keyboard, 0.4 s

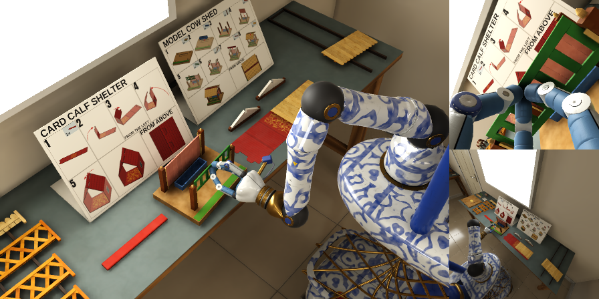R -22 1084 894, -82 -5 58, -3 100 3, 3, tips 0 -10 146, 9 4 146, -8 4 146. Base. Camera 1207, 0 75 66, 100 0 0

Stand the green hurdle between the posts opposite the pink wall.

> f43 w2 x3
